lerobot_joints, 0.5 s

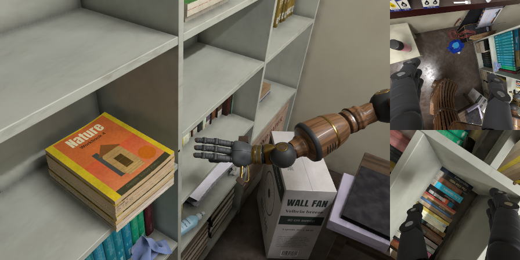R joints -23 60 102 -33 -36 64, 550 -616 151, 86 -44 -25, 44 43 79, 126, tips 0 -75 145, 23 74 147, 0 74 147, -23 74 147. L joints 29 108 127 -67 80 -27, 419 376 491, 39 -12 -91, 39 -87 29, 126, tips 0 76 145, 23 -74 147, 0 -74 147, -23 -74 147. Torso joints 622. Camera 765 152 861, -18 -77 -61, -98 20 3
{"right_j1.pos": -23.5, "right_j2.pos": 60.2, "right_j3.pos": 101.8, "right_j4.pos": -32.9, "right_j5.pos": -36.3, "right_j6.pos": 64.3, "right_grip.pos": 100, "right_thumb_x.pos": 0.0, "right_thumb_y.pos": -75.3, "right_thumb_z.pos": 145.1, "right_index_x.pos": 23.0, "right_index_y.pos": 73.7, "right_index_z.pos": 146.7, "right_middle_x.pos": 0.0, "right_middle_y.pos": 73.7, "right_middle_z.pos": 146.7, "right_ring_x.pos": -23.0, "right_ring_y.pos": 73.7, "right_ring_z.pos": 146.7, "left_j1.pos": 28.7, "left_j2.pos": 107.6, "left_j3.pos": 127.3, "left_j4.pos": -66.8, "left_j5.pos": 79.7, "left_j6.pos": -26.9, "left_grip.pos": 100, "left_thumb_x.pos": 0.0, "left_thumb_y.pos": 75.7, "left_thumb_z.pos": 144.9, "left_index_x.pos": 23.0, "left_index_y.pos": -74.1, "left_index_z.pos": 146.5, "left_middle_x.pos": 0.0, "left_middle_y.pos": -74.1, "left_middle_z.pos": 146.5, "left_ring_x.pos": -23.0, "left_ring_y.pos": -74.1, "left_ring_z.pos": 146.5, "t1.pos": 621.8}

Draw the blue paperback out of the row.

{"right_j1.pos": -13.0, "right_j2.pos": 57.0, "right_j3.pos": 95.9, "right_j4.pos": -18.9, "right_j5.pos": -37.3, "right_j6.pos": 53.8, "right_grip.pos": 100, "right_thumb_x.pos": 0.0, "right_thumb_y.pos": -75.3, "right_thumb_z.pos": 145.1, "right_index_x.pos": 23.0, "right_index_y.pos": 73.6, "right_index_z.pos": 146.8, "right_middle_x.pos": 0.0, "right_middle_y.pos": 73.6, "right_middle_z.pos": 146.8, "right_ring_x.pos": -23.0, "right_ring_y.pos": 73.6, "right_ring_z.pos": 146.8, "left_j1.pos": 29.5, "left_j2.pos": 106.7, "left_j3.pos": 127.5, "left_j4.pos": -67.2, "left_j5.pos": 80.7, "left_j6.pos": -26.5, "left_grip.pos": 100, "left_thumb_x.pos": 0.0, "left_thumb_y.pos": 75.8, "left_thumb_z.pos": 144.8, "left_index_x.pos": 23.0, "left_index_y.pos": -74.1, "left_index_z.pos": 146.5, "left_middle_x.pos": 0.0, "left_middle_y.pos": -74.1, "left_middle_z.pos": 146.5, "left_ring_x.pos": -23.0, "left_ring_y.pos": -74.1, "left_ring_z.pos": 146.5, "t1.pos": 621.8}
